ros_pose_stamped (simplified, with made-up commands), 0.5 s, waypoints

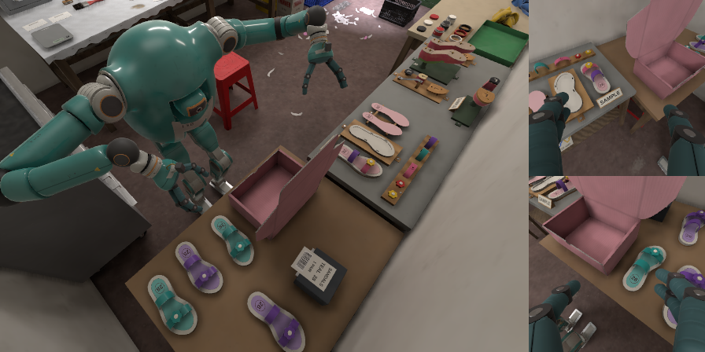R 433 -204 957, 52 41 -75, 61 -79 0, 104, tips 0 -60 145, 12 61 147, -12 61 147. L 467 367 1023, 64 -41 -65, -58 -81 -5, 126, tips 0 75 145, 12 -74 147, -12 -74 147. Base. Camera 803 -327 1627, -34 38 -86, 73 68 1
right_pose: {position: {x: 0.4327, y: -0.2043, z: 0.9567}, orientation: {x: -0.886, y: -0.301, z: -0.334, w: 0.116}}
right_gripper: {position: 0.1042}
right_thumb: {thumb_x: 0.0000, thumb_y: -0.0603, thumb_z: 0.1453}
right_index: {index_x: 0.0115, index_y: 0.0610, index_z: 0.1465}
right_middle: {middle_x: -0.0115, middle_y: 0.0610, middle_z: 0.1465}
left_pose: {position: {x: 0.4669, y: 0.3673, z: 1.0227}, orientation: {x: 0.863, y: -0.286, z: 0.404, w: 0.105}}
left_gripper: {position: 0.1261}
left_thumb: {thumb_x: 0.0000, thumb_y: 0.0752, thumb_z: 0.1454}
left_index: {index_x: 0.0115, index_y: -0.0741, index_z: 0.1465}
left_middle: {middle_x: -0.0115, middle_y: -0.0741, middle_z: 0.1465}
base: {forward: 0.0000, left: 0.0000, turn_left: 0.000}

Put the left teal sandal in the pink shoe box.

right_pose: {position: {x: 0.4894, y: -0.2086, z: 0.9142}, orientation: {x: -0.942, y: -0.099, z: -0.318, w: 0.032}}
right_gripper: {position: 0.0848}
right_thumb: {thumb_x: 0.0000, thumb_y: -0.0497, thumb_z: 0.1454}
right_index: {index_x: 0.0115, index_y: 0.0491, index_z: 0.1464}
right_middle: {middle_x: -0.0115, middle_y: 0.0491, middle_z: 0.1464}
left_pose: {position: {x: 0.4670, y: 0.3672, z: 1.0236}, orientation: {x: 0.862, y: -0.286, z: 0.404, w: 0.105}}
base: {forward: 0.0000, left: 0.0001, turn_left: 0.000}
